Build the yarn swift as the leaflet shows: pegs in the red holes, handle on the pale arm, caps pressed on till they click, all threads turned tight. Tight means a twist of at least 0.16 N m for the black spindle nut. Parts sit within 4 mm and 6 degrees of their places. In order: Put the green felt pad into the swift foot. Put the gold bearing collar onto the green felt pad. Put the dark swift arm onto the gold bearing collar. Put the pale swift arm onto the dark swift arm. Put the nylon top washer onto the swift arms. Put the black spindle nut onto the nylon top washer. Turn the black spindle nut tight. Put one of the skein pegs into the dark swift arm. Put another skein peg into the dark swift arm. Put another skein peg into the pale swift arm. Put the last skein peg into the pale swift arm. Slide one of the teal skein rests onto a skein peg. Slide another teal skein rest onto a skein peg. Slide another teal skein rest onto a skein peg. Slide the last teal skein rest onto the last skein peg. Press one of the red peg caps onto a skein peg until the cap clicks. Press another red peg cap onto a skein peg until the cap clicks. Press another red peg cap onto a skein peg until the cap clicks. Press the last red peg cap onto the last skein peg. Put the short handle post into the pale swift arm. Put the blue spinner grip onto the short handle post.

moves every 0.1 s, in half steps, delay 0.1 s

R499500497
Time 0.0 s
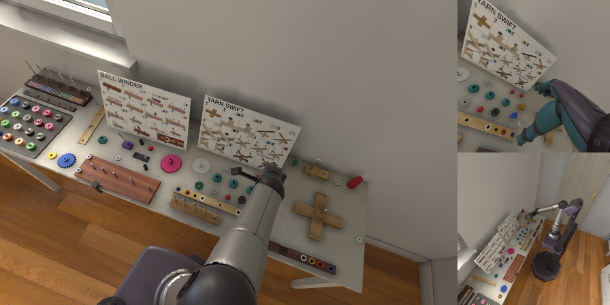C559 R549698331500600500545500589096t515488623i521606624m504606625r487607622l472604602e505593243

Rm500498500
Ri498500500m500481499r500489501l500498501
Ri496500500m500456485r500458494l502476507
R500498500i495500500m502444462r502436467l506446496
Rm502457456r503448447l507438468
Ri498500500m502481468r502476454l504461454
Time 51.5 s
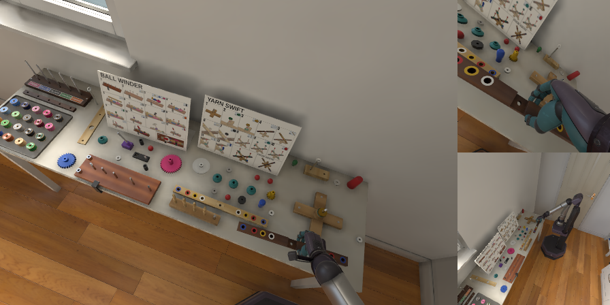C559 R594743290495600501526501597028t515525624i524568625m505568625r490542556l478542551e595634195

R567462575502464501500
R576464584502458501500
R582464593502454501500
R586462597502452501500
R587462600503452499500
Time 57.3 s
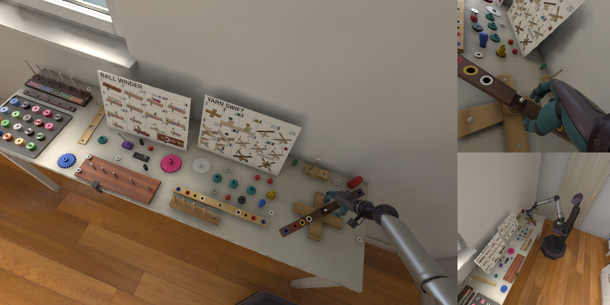C559 R634747328496600498456500590046t515516624i524577626m506577625r490541565l478539559e648656228

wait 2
R498480499
R497458498t500502500i500499500m500499500
R487430499501502498500t500501500r500499501
R469416498500506500500
R431432499500514500500
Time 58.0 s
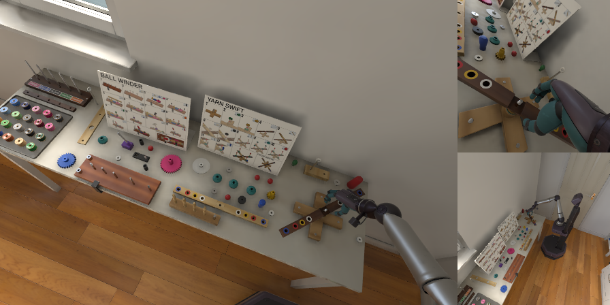C559 R634742329497600498456500590045t515517624i524577626m506577625r490541566l479539559e646654226

R394460498500522500500
R367490498499528497500
R355504498501532498500
R350510498501532498500
R353512497501532498500
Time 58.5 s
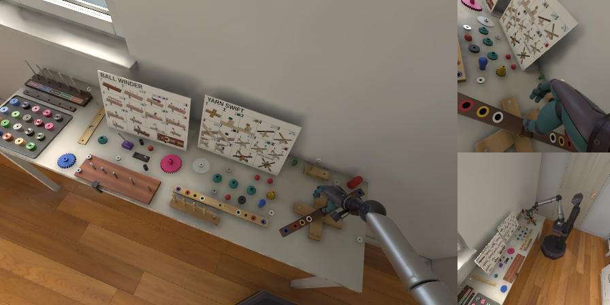C559 R614735329497600498469501595044t515517624i524576626m506577625r490540566l479539559e630644225

R355510498501530498500
R359510498503530499500
R362510498503530499500
R362510498503530499500
R359510498501530498500e394504514
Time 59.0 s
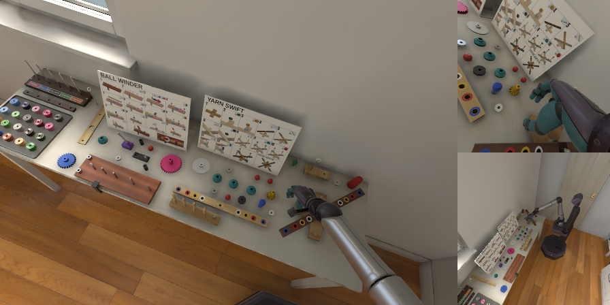C559 R586738329498600499490501599044t515517624i524576626m506577625r490540566l479539559e606640228

R355510498501530498500
R352512499501530498500
R350512498501532498500
R350514498501532498500
R350516498501532498500
